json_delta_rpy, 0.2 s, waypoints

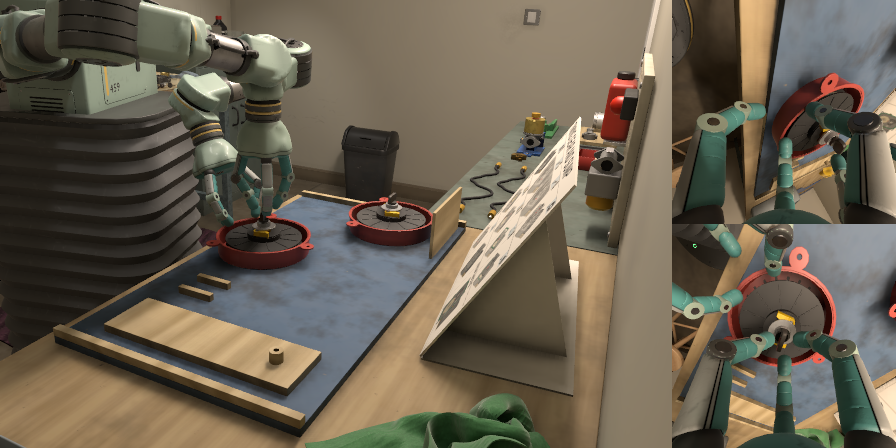R 461 -192 102, 0 0 -100, 99 -12 0, 26, tips 0 -21 146, 18 10 146, -18 11 147. L 384 -137 48, 42 -27 -87, 85 46 26, 51, tips 0 37 146, 28 -16 146, -28 -14 146. Base. Camera 767 -1119 452, -18 91 -37, 98 20 3

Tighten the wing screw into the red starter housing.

{"right": {"position": {"x": 1.0, "y": -0.9, "z": -12.7}, "rotation": {"roll": 0.0, "pitch": 0.0, "yaw": 1.8}, "grip": 0.17, "thumb": {"thumb_x": 0.0, "thumb_y": 2.0, "thumb_z": 0.0}, "index": {"index_x": -1.4, "index_y": -0.9, "index_z": 0.1}, "middle": {"middle_x": 1.6, "middle_y": -1.5, "middle_z": 0.0}}, "left": {"position": {"x": -0.8, "y": 1.1, "z": -10.5}, "rotation": {"roll": 0.0, "pitch": 1.9, "yaw": 0.0}, "grip": 0.37, "thumb": {"thumb_x": 0.0, "thumb_y": -2.0, "thumb_z": 1.0}, "index": {"index_x": 1.7, "index_y": -0.7, "index_z": -0.1}, "middle": {"middle_x": -0.5, "middle_y": -2.8, "middle_z": 0.7}}, "base": {"forward": 0.1, "left": 0.0, "turn_left": 0.0}}
